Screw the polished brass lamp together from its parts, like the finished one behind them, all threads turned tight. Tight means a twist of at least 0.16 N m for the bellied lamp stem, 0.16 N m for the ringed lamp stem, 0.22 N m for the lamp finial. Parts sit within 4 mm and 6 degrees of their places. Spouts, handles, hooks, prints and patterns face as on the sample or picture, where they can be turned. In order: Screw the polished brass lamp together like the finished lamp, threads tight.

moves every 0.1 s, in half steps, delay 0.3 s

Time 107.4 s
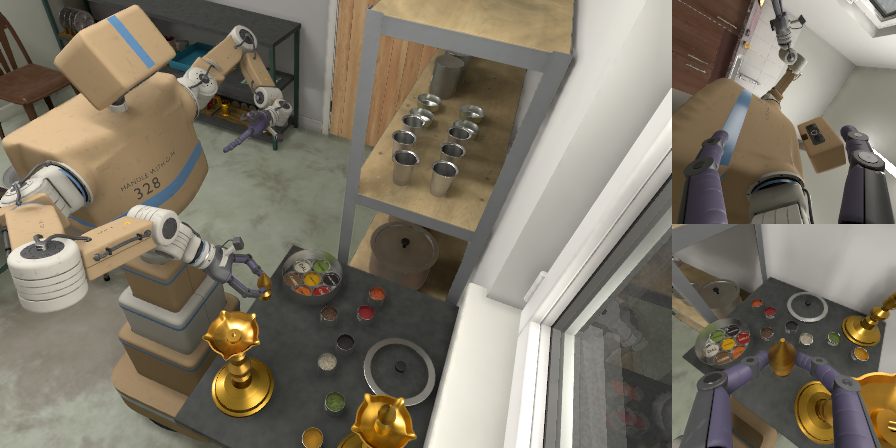C545 R471706401573567507509501400027t500476645i500519645e397637350 L444680515458479412553416495126t500575646i500426647e431656610

R460454421500514500500
R462470428498512501500
R468484439498510501500
R475498456500506500500
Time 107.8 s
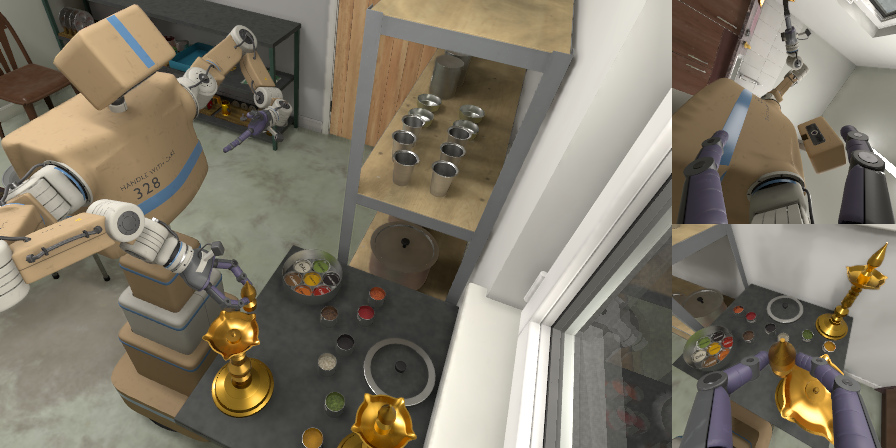C545 R464694384574567500499501400027t500476645i500519645e379634343 L444680515458479412553415495126t500575646i500426647e431656610

R485508473500504500500
R492512488500504500500
R495506497
hold
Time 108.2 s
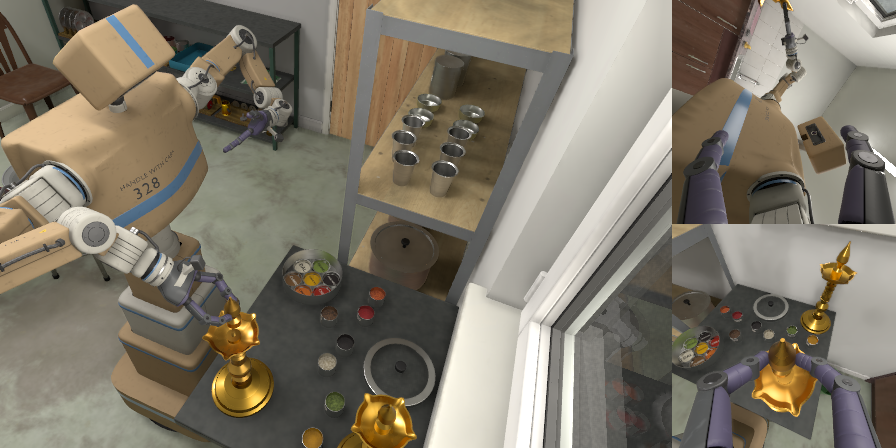C545 R459693374574568496494501400027t500476645i500519645e370638340 L444680515458479412553415495126t500575646i500426647e431656610

hold
hold
hold
R498506501
R498516501e504502501
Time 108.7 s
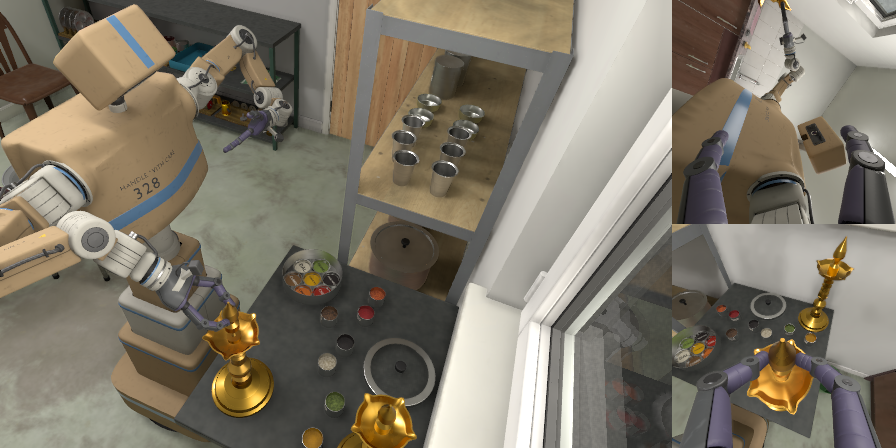C545 R459694373574568495493500400027t500476645i500519645e369639339 L444680515458479412553415495126t500575646i500426647e431656610

R498522501
R496520501
R496518501
R496514501
R497508499
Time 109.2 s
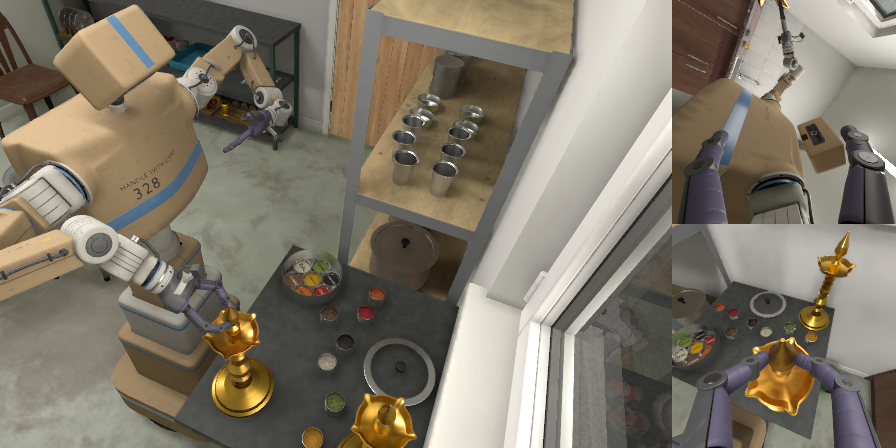C545 R459698373573568495493500400027t500476645i500519645e370640339 L444680515458479412553415495126t500575646i500426647e431656610

R498502501
hold
R498500501
hold
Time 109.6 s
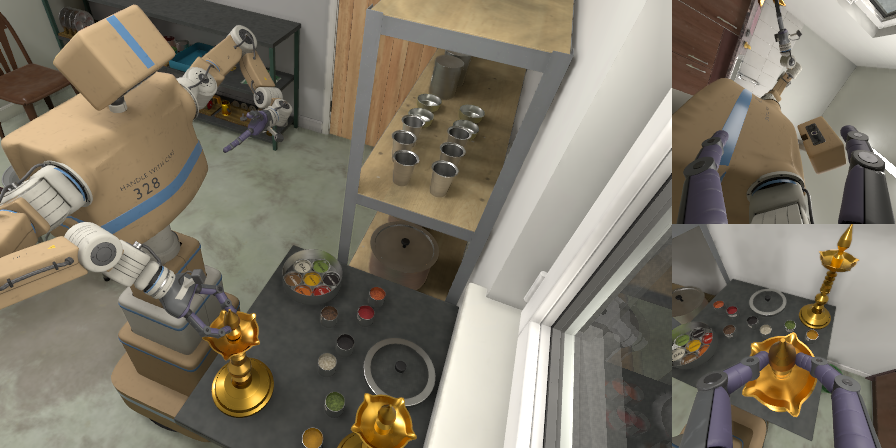C545 R459701373574567495493501400027t500476645i500519645e370642339 L444680515458479412553415495126t500575646i500426647e431656610

hold
R498496501
hold
hold
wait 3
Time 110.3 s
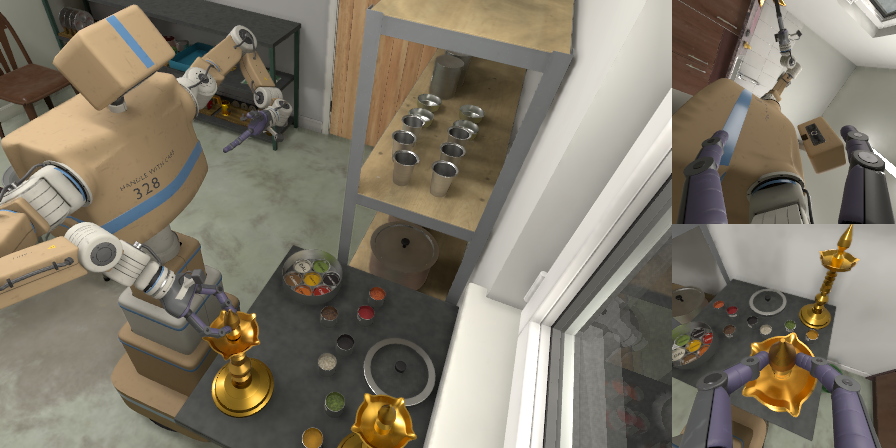C545 R459701373573568495493501400027t500476645i500519645e371642339 L444680515458479412553415495126t500575646i500426647e431656610

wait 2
R498498501501506508500t500520493i500470486
R499500503502516518500t500516494i500475489
R501498504505526530500t500514495i500478491
R503496503508534539500t500512496i500480492
R505496503512540544500t500512497i500481494
R505498503515544548500t500511497i500482494e579446569
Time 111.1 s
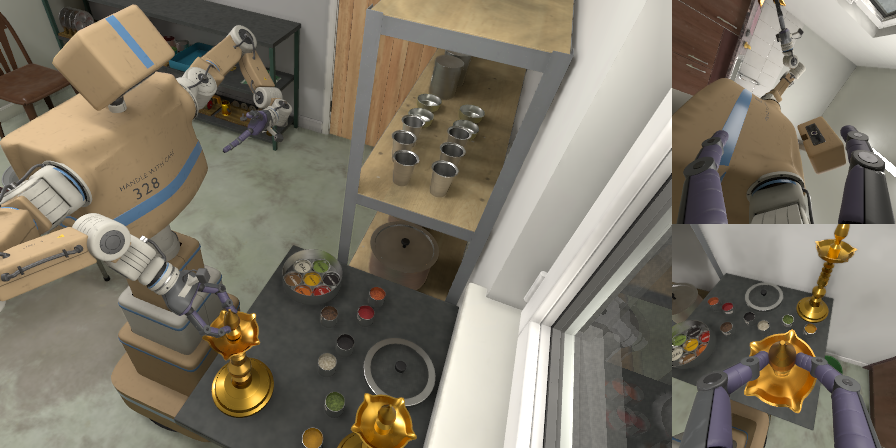C545 R459701374564576489482501402027t500476645i500519646e379634343 L444679515458479412553415495126t500575646i500426647e431656610

R504498501522550548500i500483494e572450573
R504498501525554544500t500510497i500483494e563462570
R504498499527560538500i500484495
R504500499529568531500t500509498i500485495e552496550
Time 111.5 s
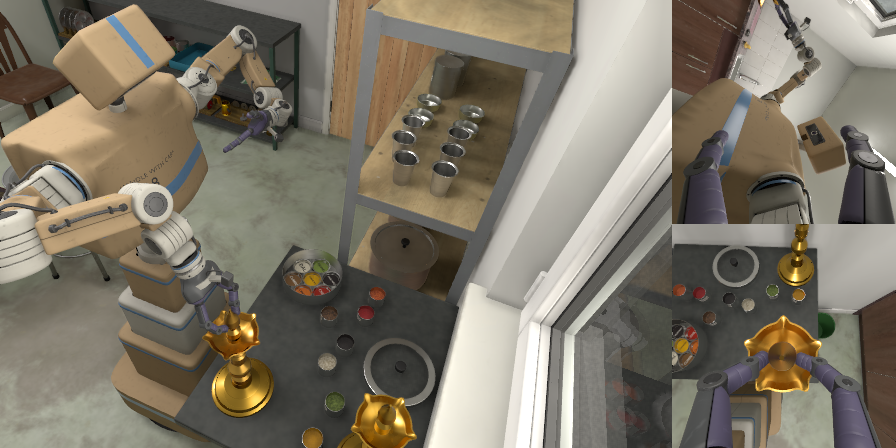C545 R459701374535592484457501410028t500476645i500520646e391625353 L444680515458479412553415495126t500575646i500426647e431656610

R503500497526578521500
R501500497521590512500t500508498i500486495e528508522
R500502500512602505500
R500500500504612501500t500507498i500487496e508502506
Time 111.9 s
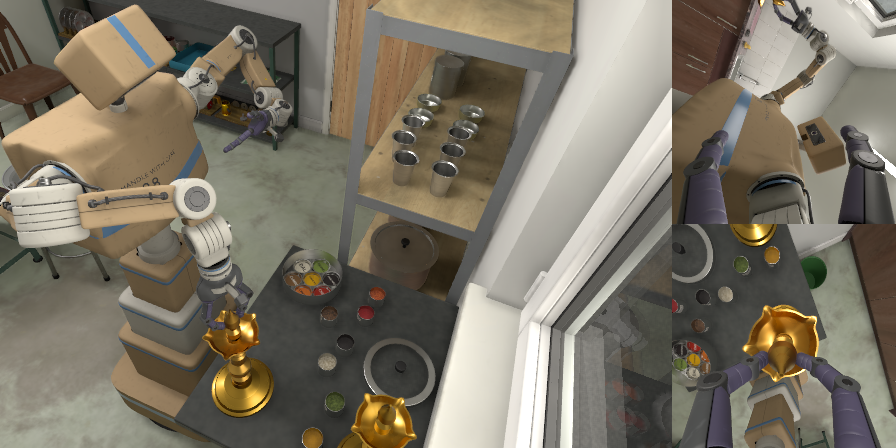C545 R460701374504600495417501444028t500476645i500520646e405621367 L444680515458479412553416495126t500575646i500426647e431656610

R499502498502614499500i500488496e508500506
R499502498500614500500t500506498e506500506
R499502498500612500500
R501502497500614500500e508504504
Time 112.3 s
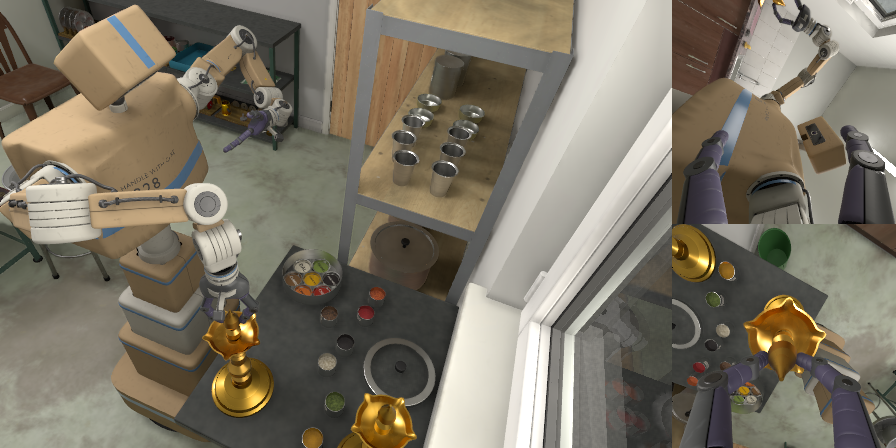C545 R461701375500600500402501519028t500476645i500520646e406621368 L444679515458479412553415495126t500575646i500426647e431656610

R499500496502614499500e506500506
R499500496500614500500t500509498i500486495e506502504
R498502494500614500500i500485495e506502504
R498502494500612500500
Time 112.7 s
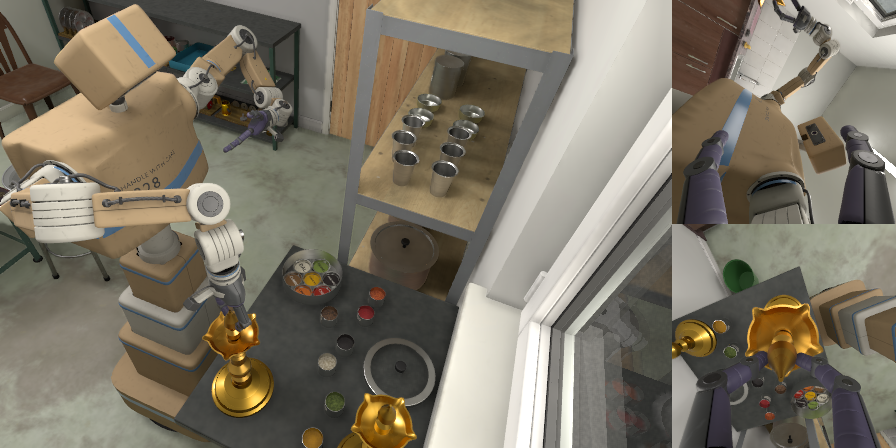C545 R461701375500600500447500585028t500475645i500519646e407621368 L444680515458479412553415495126t500575646i500426647e431656610

R496500495500612500500e505504503
R496502495500616500500i500486495e501500504
R494502496500616500500e503502501
R494500496502612499500e502502499
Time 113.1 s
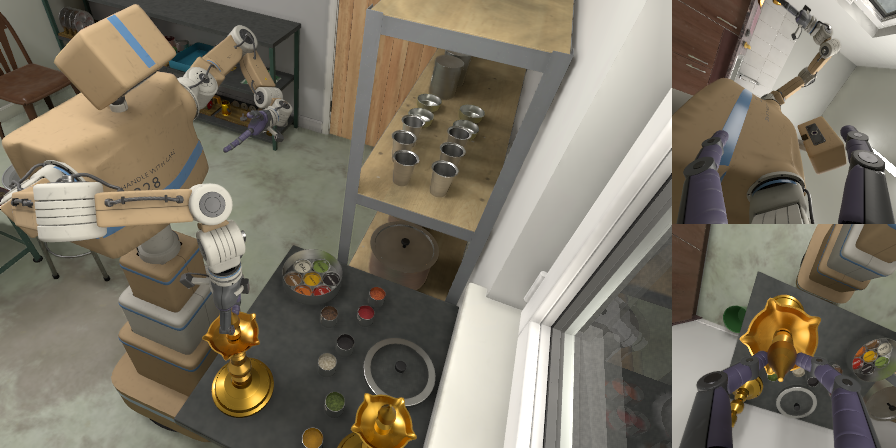C545 R462701374500600499516501599028t500475645i500519646e408622369 L444680515458479412553415495126t500575646i500426647e431656610

R494502496502614499500t500508498i500487496e502504499
R493502498500614500500e502504499
R493500498500612500500e502504499
R493502498500610500500e501506496
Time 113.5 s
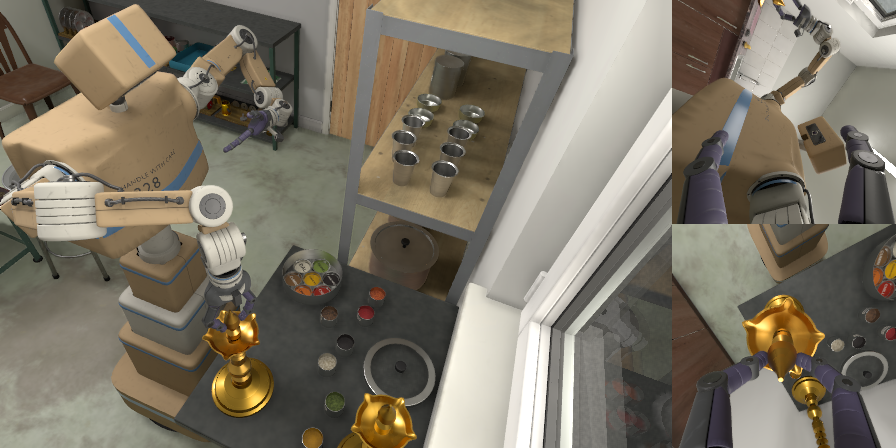C545 R462701373499600500589501546028t500475645i500519646e408622369 L444680515458479412553416495126t500575646i500426647e431656610

R494502500500590500500
R494502500500568500500
R496502499502538499500
hold
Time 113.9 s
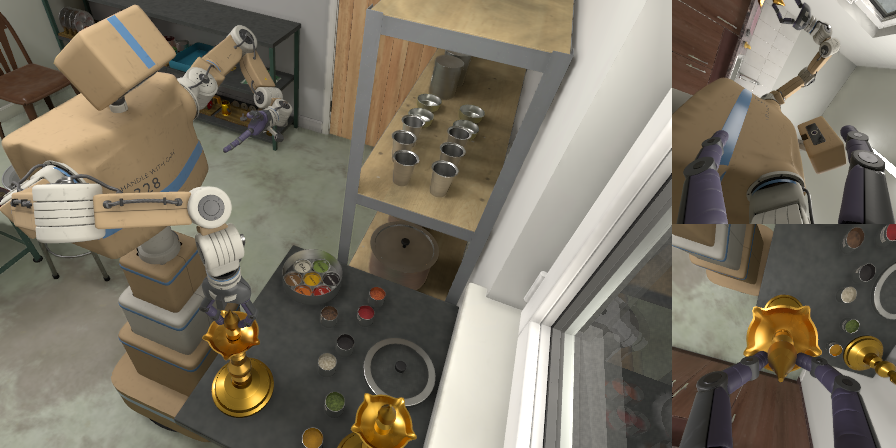C545 R461701373499600500596501472028t500475645i500520646e408622368 L444679515458479412553415495126t500575646i500426647e431656610

R496500501
hold
R497498499500500500500
hold
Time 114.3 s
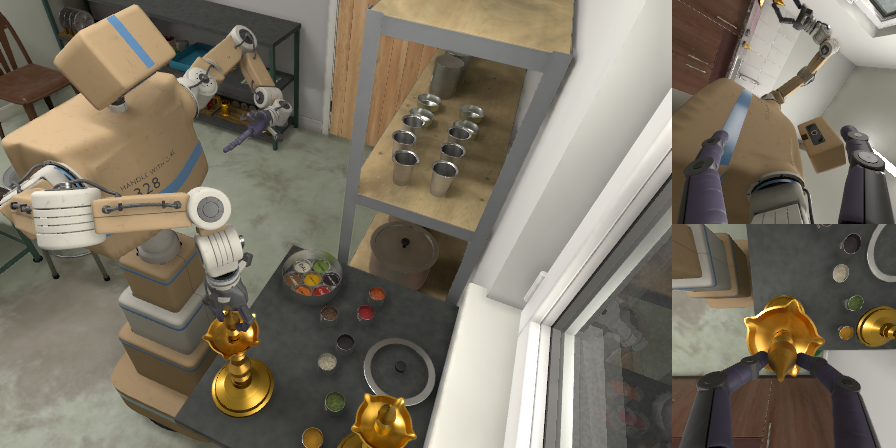C545 R461701373499600500590501456028t500475645i500520646e408623367 L444680515458479412553415495126t500575646i500426647e431656610

hold
hold
R497496499
hold
R496498499
R496498499
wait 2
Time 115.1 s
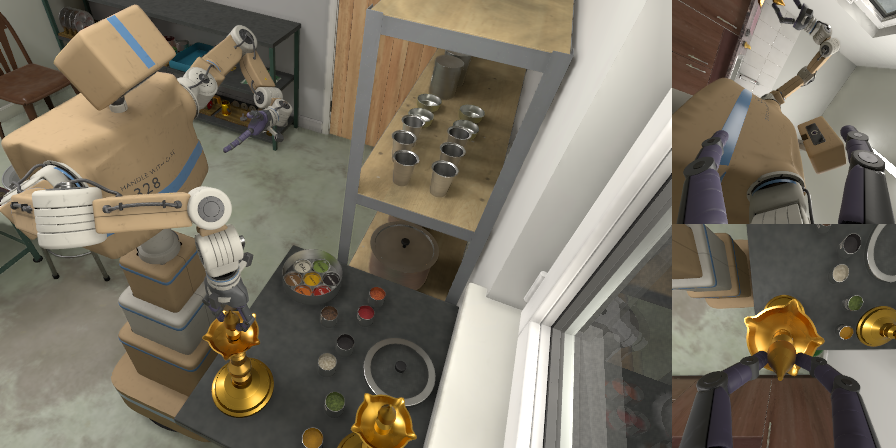C545 R461701373499600500590501456028t500475646i500519646e408623367 L444680515458479412553415495126t500575646i500426647e431656610

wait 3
R496500501500498500500t500504499i500494498
R496504501500494500500t500501500i500499500e502496506
R496504501500480500500t500498500i500502500e499490509
R496502501500462500500t500497500i500503500
R496500501500440500500t500497500
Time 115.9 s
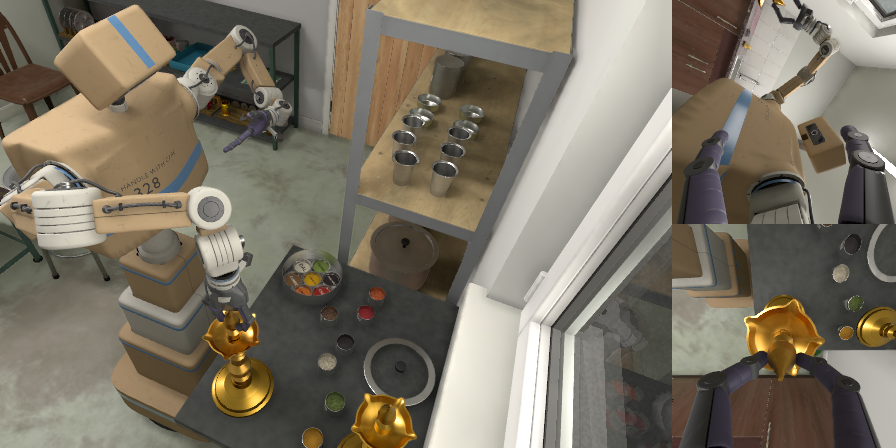C545 R461701373499600500591501458029t500475646i500520646e408623368 L444680515458479412553415495126t500575646i500426647e431656610

R496498499499418498500t500499500
R496498499499400498500t500502500
R496498499500390500500i500499500
R496498499500386500500e504498507
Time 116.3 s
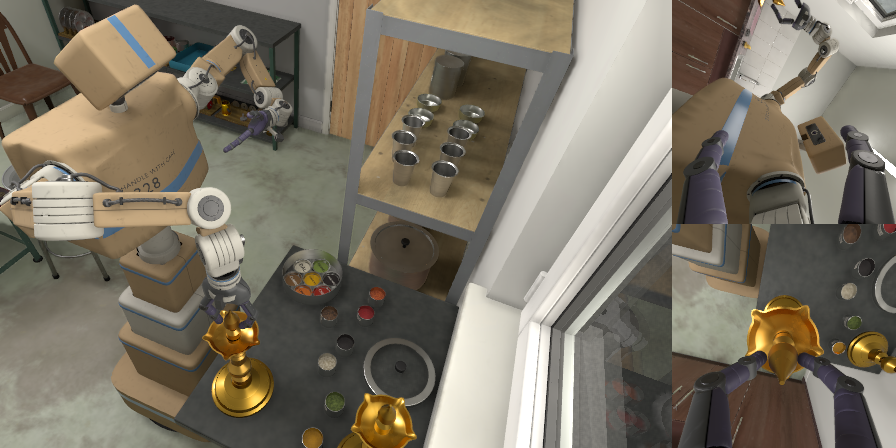C545 R461702373499600500600501498036t500472646i500524646e407621369 L444680515458479412553416495126t500575646i500426647e431656610

R496496499500384500500i500498499
R496496499500384500500i500497499e505502503
R496496499500382500500i500496499
R496498499500382500500e505502503
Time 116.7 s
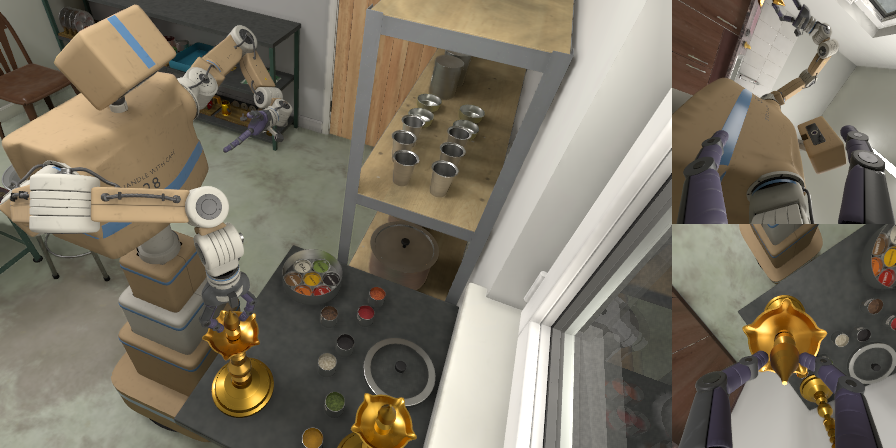C545 R461702373500600500571501570035t500474646i500525647e406619370 L444680515458479412553416495126t500575646i500426647e431656610

R496498499500386500500i500496499
R497498499500386500500i500496499e504504501
R497496499500386500500i500495499
R497498499500386500500e504504501
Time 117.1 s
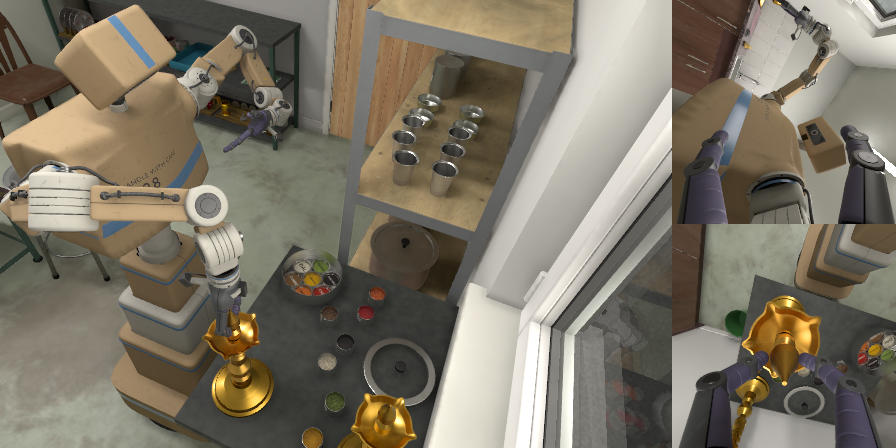C545 R461701374500600500493500600034t500474646i500524646e406618370 L444680515458479412553415495126t500575646i500426647e431656610

R496498499500382500500
R497498499500384500500e503502501
R497496499500384500500e504504501
R497498499500384500500
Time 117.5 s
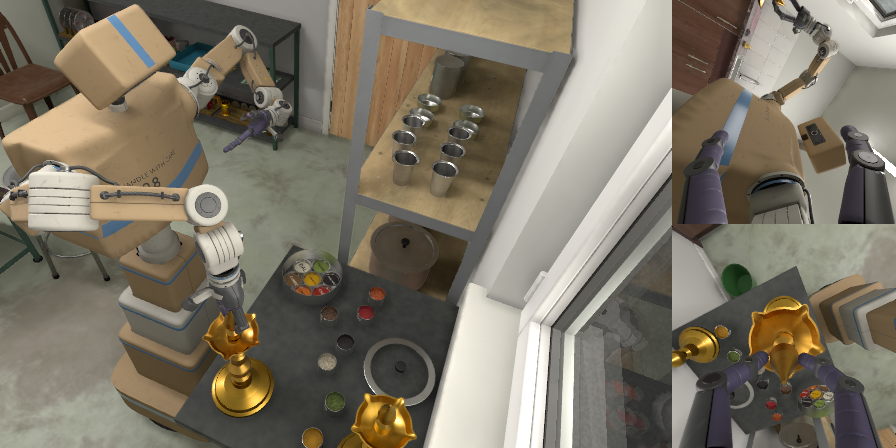C545 R461701374500600500428500570033t500474646i500523646e406619370 L444680515458479412553415495126t500575646i500426647e431656610

R497498499500382500500e503502503
R497498499500382500500e502506499
R497498499500386500500
R497498499502384499500e501500502
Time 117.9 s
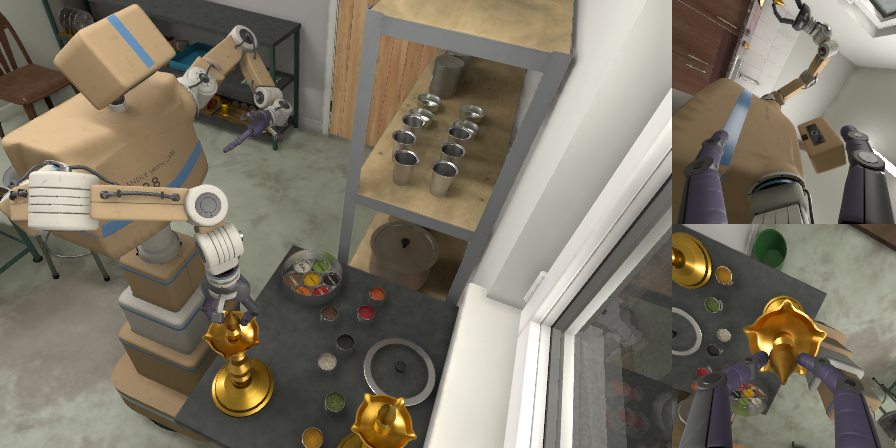C545 R461701374500600500402500482032t500474646i500523646e406618370 L444680515458479412553416495126t500575646i500426647e431656610

R498496501502386499500e502504499
R497498499500406500500
R498498501499430498500
R496498501500464500500
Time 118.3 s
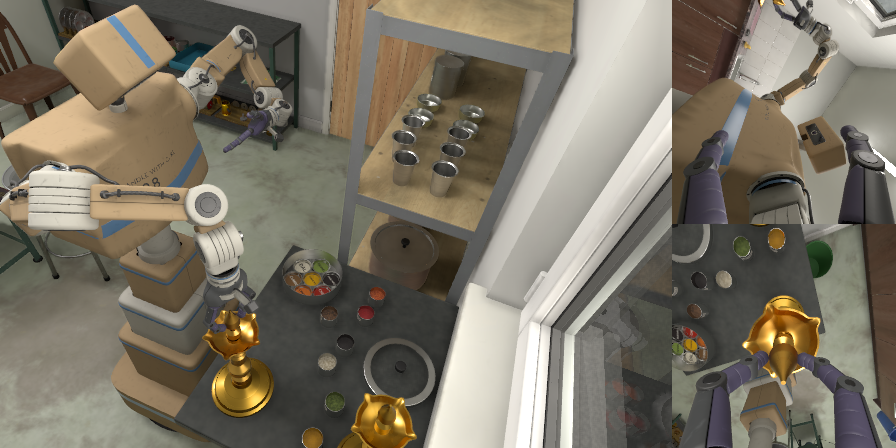C545 R461701374500600500439500421032t500474646i500523646e406618370 L444680515458479412553415495126t500575646i500426647e431656610

hold
R497498499500498500500
hold
hold
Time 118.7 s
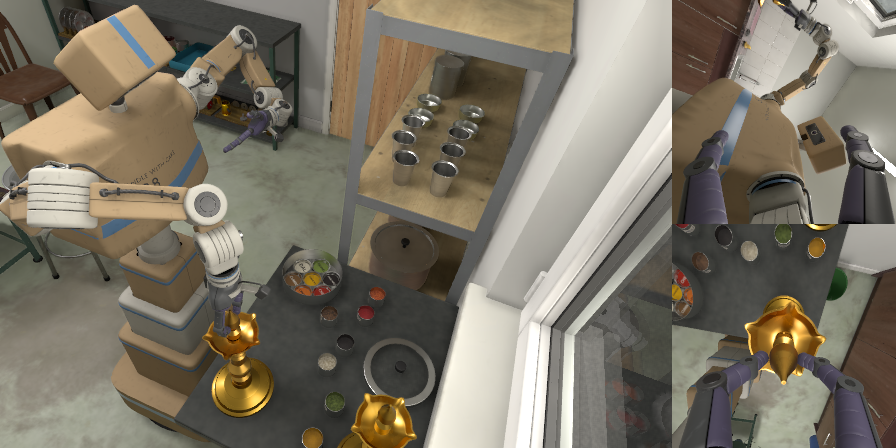C545 R461701374500600500477499403032t500474646i500523646e406618371 L444680515458479412553415495126t500575646i500426647e431656610

R496498501502502499500t500504500i500499500
R496498501502506499500i500501500
R497498499500518500500t500504500
R497500499500534500500t500503499i500494498
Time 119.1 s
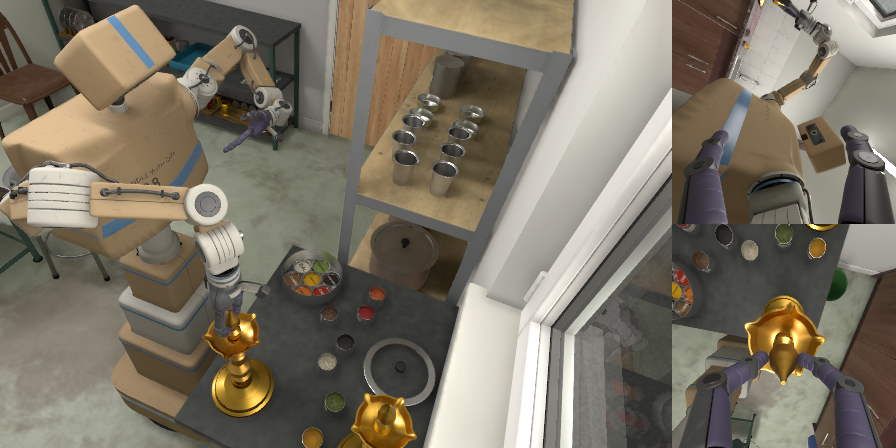C545 R461701374500600500476500403032t500475646i500523646e406618371 L444680515458479412553415495126t500575646i500426647e431656610

R496500499500556500500t500512496i500480493
R495500497500578500500t500520492i500468487
R496498499500596500500t500522490i500466484
R496498499500608500500t500523490
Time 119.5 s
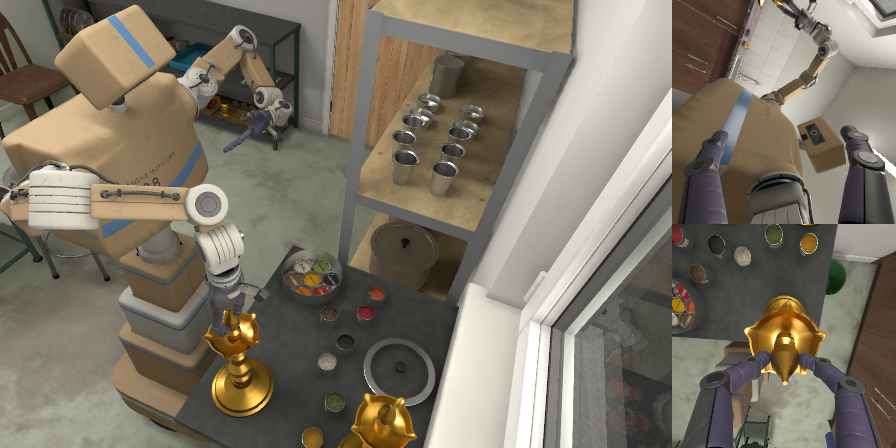C545 R461701374500600500460500408030t500477646i500524646e406618370 L444680515458479412553415495126t500575646i500426647e431656610

R497498499500612500500i500467485e506506500
R496498501500614500500e504498505
R496498501500616500500e504498505
R497498499500614500500
